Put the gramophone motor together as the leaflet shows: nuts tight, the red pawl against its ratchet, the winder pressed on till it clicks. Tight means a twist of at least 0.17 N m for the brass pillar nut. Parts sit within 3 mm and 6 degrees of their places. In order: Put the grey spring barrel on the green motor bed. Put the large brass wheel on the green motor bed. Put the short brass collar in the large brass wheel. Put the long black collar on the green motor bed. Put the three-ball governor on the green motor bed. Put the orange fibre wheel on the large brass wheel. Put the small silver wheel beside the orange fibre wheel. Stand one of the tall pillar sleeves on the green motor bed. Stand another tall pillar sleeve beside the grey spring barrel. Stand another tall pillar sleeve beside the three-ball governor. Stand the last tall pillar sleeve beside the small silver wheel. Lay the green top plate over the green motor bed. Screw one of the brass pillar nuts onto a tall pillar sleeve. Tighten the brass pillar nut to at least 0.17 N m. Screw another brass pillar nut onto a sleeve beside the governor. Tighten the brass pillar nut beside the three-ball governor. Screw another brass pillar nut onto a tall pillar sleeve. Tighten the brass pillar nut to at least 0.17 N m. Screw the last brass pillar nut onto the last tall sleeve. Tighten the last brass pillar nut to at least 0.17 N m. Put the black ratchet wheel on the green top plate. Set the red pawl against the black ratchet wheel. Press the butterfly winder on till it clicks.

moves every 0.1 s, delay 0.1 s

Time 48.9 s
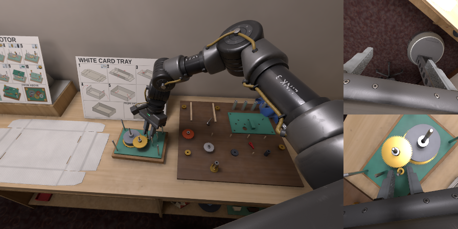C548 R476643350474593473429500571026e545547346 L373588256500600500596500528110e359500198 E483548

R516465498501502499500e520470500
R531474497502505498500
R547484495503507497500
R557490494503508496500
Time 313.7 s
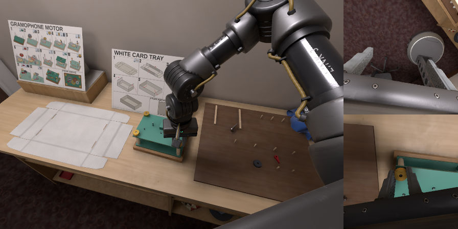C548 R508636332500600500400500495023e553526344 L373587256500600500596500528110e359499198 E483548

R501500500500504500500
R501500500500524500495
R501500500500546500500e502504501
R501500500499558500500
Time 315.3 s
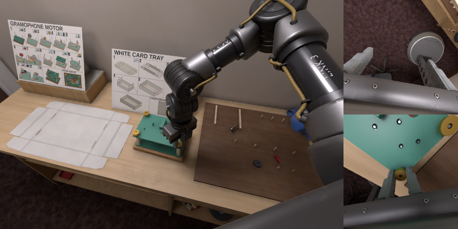C548 R508636332500600500591500540023e558534346 L373587256500600500596500528110e359499198 E483548

R501501499499560499500e501505501
R501501499500561500500
R501501499500561500500
R501501499500561500500
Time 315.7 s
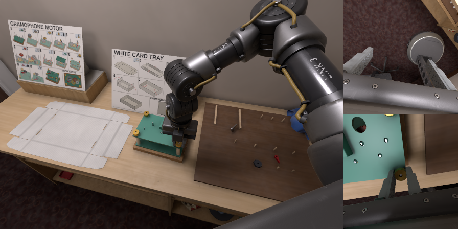C548 R508636332500600500591500458023e559537346 L373587256500600500596500528110e360499198 E483548

R501501499499560500500e500505500
R500501499499560500500
R500501499499560500500
R500501499499561500500
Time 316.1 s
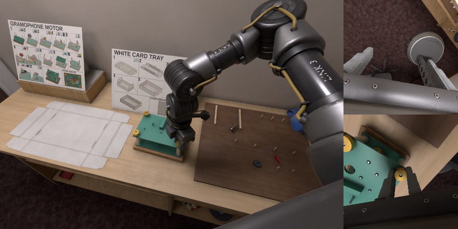C548 R508636332500600500528500404023e560539347 L373587256500600500596500528110e359499198 E483548

R500501499499560500500
R500501499499560500500e500505500
R500501499499557500500
R500501499499538500500
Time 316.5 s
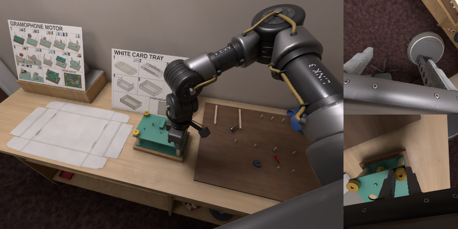C548 R508636332500600500446500416023e560541347 L373587256500600500596500528110e359499198 E483548

hold
hold
hold
R500501499499500500510
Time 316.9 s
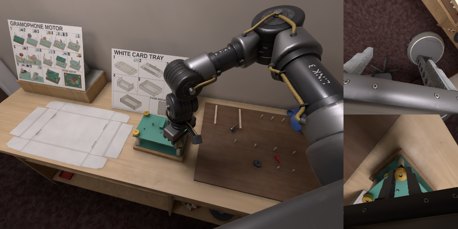C548 R508636332500600500428500430023e561541347 L373587256500600500596500528110e360499198 E483548

hold
hold
R500499501
R500499501500487500500
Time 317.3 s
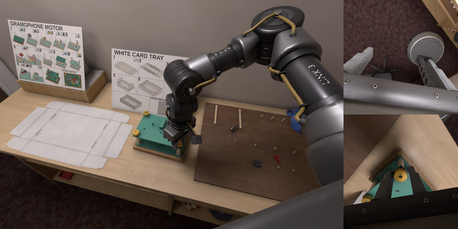C548 R508636332500600499428499430033e561542347 L373587256500600500596500528110e359499198 E483548

R500499500501465500500
R500500500500447500500e498494500
R500500500500441500500
R500500500500441500500
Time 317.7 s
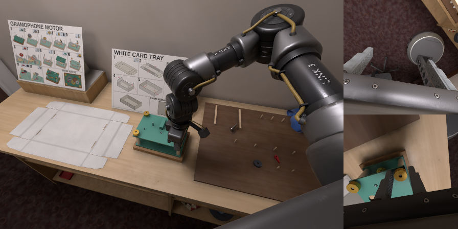C548 R508636332500600499483499401033e560540347 L373587256500600500596500528110e359499198 E483548

R500500499500440500500e496493499
R501500500500440500500
R501500500500440500500
R500500500500441500500e497493499
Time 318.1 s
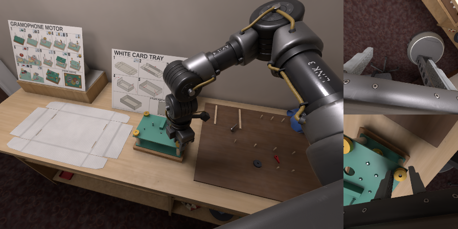C548 R508636332501600500563499422033e559538347 L373587256500600500596500528110e359499198 E483548

R500500500500441500500
R500500500500441500500
R500500500500440501500e497493498
R500499500500441501500
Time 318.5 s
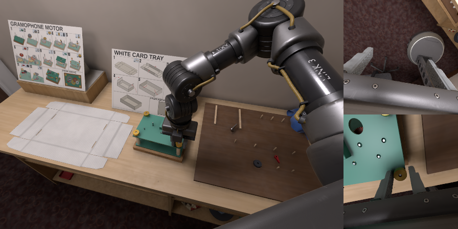C548 R508636332500600500600500495033e558535346 L373587256500600500596500528110e359499198 E483548

R500499500500440501500
R500500500500440500500
R500500500500440500500
R500500500500441500500e498493499
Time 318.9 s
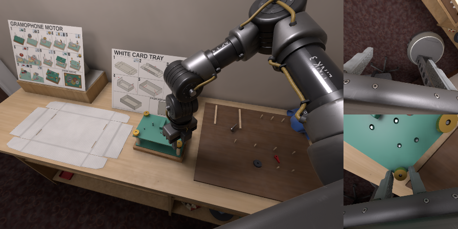C548 R508636332500600500570500571033e557533346 L373587256500600500596500528110e359499198 E483548

R500500500500440500500
R500500500500440500500
R500500500500441500500e499493499
R501500500500440500500
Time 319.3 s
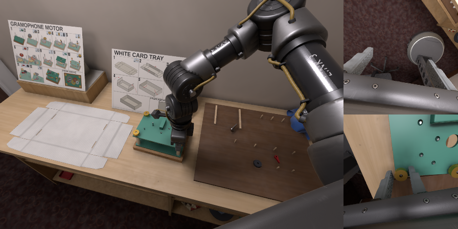C548 R508636332500600500494500600033e556531345 L373587256500600500596500528110e359499198 E483548

R500499500500440500500e497492498
R500500499500453500500
R500500499500476500500
hold
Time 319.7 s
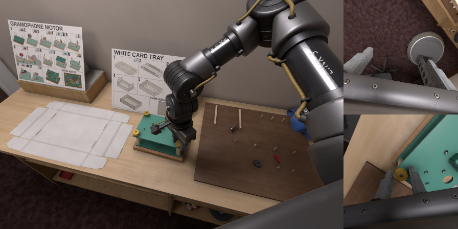C548 R508636332500600500436500577033e554529345 L373587256500600500596500528110e359499198 E483548

R501500501499499500500
hold
R500500500
R500500500500500500467
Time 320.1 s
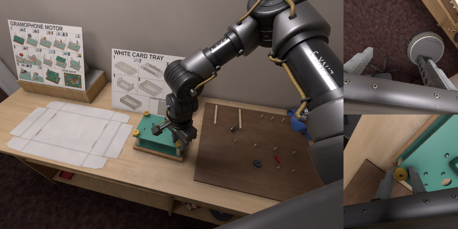C548 R508636332500600499435501576033e555529345 L373587256500600500596500528110e359499198 E483548

hold
hold
hold
R500500499500504500500
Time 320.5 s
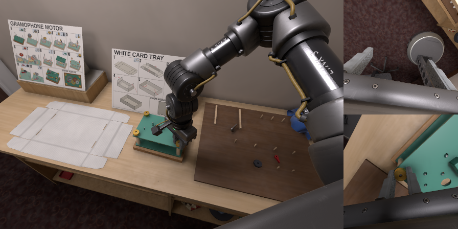C548 R508636332500600499435500576022e555529345 L373587256500600500596500528110e360499198 E483548

R500500499500522500500
R500500499500542500500e502502501
R500500499500554500500
R500499499500556500500
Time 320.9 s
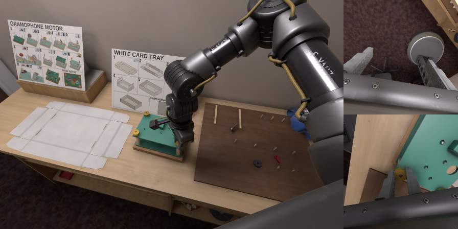C548 R508636332500600500479500598022e556530345 L373587256500600500596500528110e359499198 E483548

R500499499500556499500
R501499499500556499500e501504501
R501499499500557500500
R501499499500557500500
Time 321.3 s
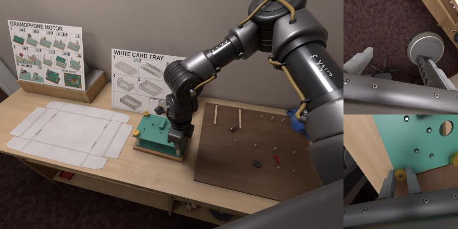C548 R508636332500600500555500584022e557533345 L373587256500600500596500528110e359499198 E483548

R501499499500556499500e501504501
R501499499500555499500
R501499499500556499500
R501499499500555499500e502504501
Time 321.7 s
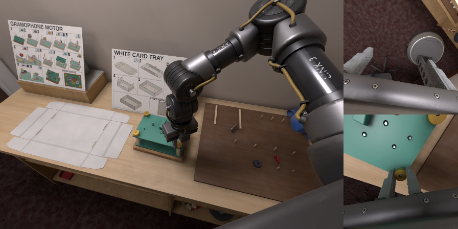C548 R508637332500600500598500520022e558535346 L373587256500600500596500528110e359499198 E483548

R501499499500549499500
R501499499500539500500
R501499499499529500500
R501499499499523500500
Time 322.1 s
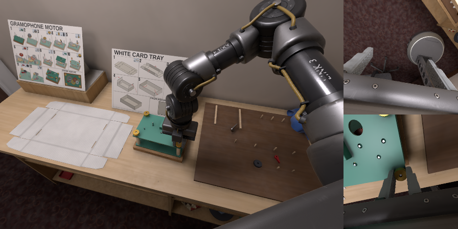C548 R508636332500600500593500463022e559537346 L373587256500600500596500528110e360499198 E483548

R501499499500519500500
R501499499500518499500e499498500
R501499499500518499500
R501499499500518499500
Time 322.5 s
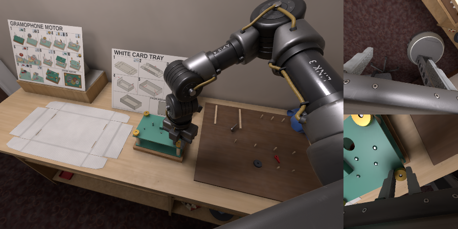C548 R508636332500600500580500440022e559537346 L373587256500600500596500528110e360499198 E483548

R501499499500518500500
R501499499499518500500
R501499499499518500500
R501499499500518500500
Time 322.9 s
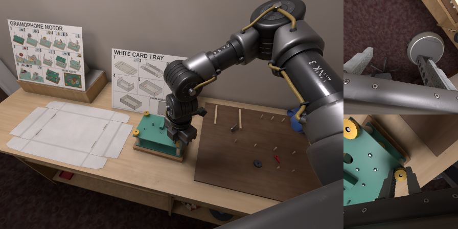C548 R508636332500600500562500421022e559538346 L373587256500600500596500528110e360499198 E483548

R501499499500518499500
R501499499500518500500
R501499499500513500500e500498500
R501499499500509500500
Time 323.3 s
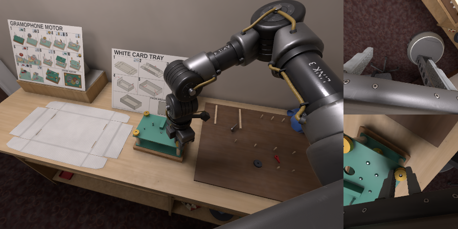C548 R508636332500600500542500409022e560539347 L373587256500600500596500528110e360499198 E483548

R501499499500507500500
R501499499500507500500
R501499499500506500500
R500500499500498500500
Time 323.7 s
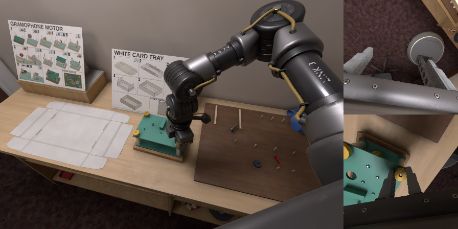C548 R508637332500600500534500406022e560539347 L373587256500600500596500528110e359499198 E483548

hold
hold
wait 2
R500500499500499500522
hold
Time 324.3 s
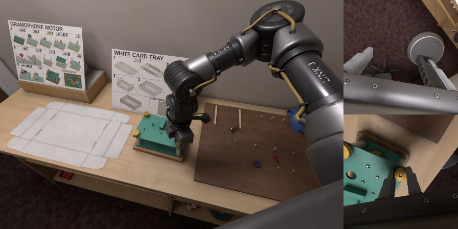C548 R508637332500600500536500407022e560539347 L373587256500600500596500528110e359499198 E483548

hold
hold
R502495500
R506487500
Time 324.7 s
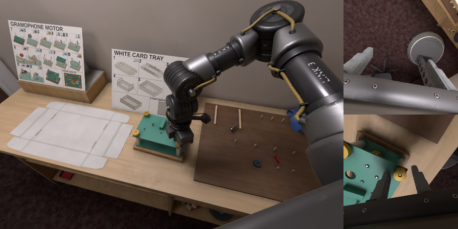C548 R508637332500600500537500407044e560539347 L373587256500600500596500528110e359499198 E483548

R519482498
R538481496500501500500
R554486494500502500500
R562494494499503500500e561493489
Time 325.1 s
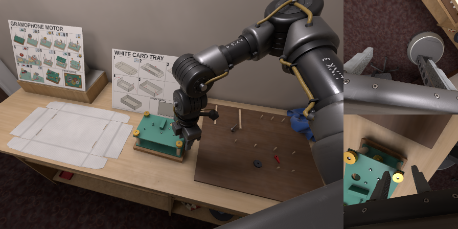C548 R518630331500600500536501407044e575534345 L373587256500600500596500528110e360499198 E483548

R565502493499503500500
R565506493500503500500
R564510493500503499500
R564513493500503499500
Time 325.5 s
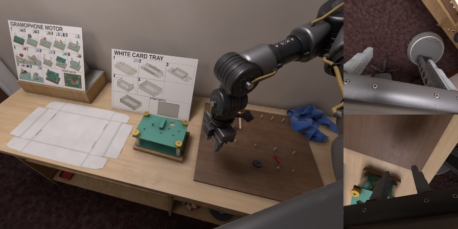C548 R544630328499600500532500405044e602536337 L373587256500600500596500528110e359499198 E483548

R564516493500503499500
R562519493500503500500e563520457
R560523493e556519454
R557528493500502499500
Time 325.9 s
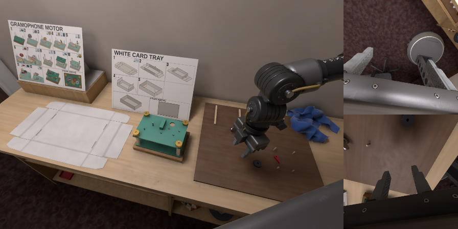C548 R570638325499600500528500404044e628544320 L373587256500600500596500528110e359499198 E483548

R547530495500502499500
R534529496500502499500e525522471
R519524499
R508518499
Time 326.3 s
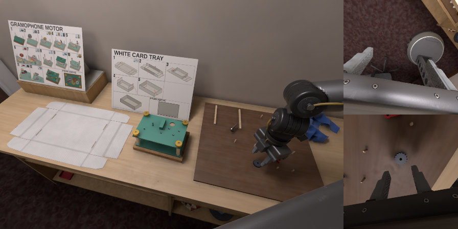C548 R587649323500600499526499403044e638552307 L373586256500600500596500528110e359499198 E483548

R502511500
R500505500
hold
hold
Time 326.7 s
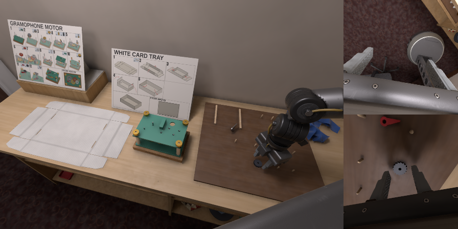C548 R588653323500600500526500403044e639553307 L373586256500600500596500528110e360499198 E483548

R499506500500501500500
R499513501501502500500e499509501
R499515501e499511501
R500512501
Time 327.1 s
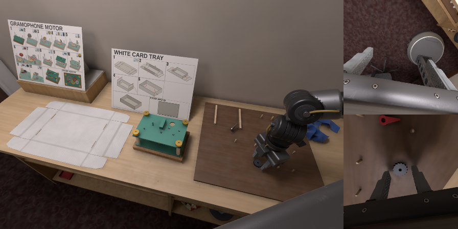C548 R588657323500600500524500403044e638557308 L373587256500600500596500528110e359499198 E483548

hold
hold
R500500499
hold
